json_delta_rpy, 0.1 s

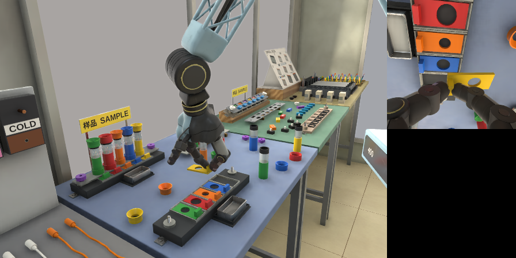R 574 -23 103, -8 -34 -94, 94 -33 4, 1, tips 0 -15 175, 30 108 170, 0 10 177, -30 112 167. Base. Camera 428 648 426, 25 -92 -31, -97 -25 -4

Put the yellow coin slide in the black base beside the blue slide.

{"arm": {"position": {"x": -17.3, "y": -6.5, "z": -5.7}, "rotation": {"roll": 0.0, "pitch": -0.3, "yaw": -0.4}, "grip": 0.00, "ring": {"ring_x": 0.0, "ring_y": -2.3, "ring_z": 1.7}}}
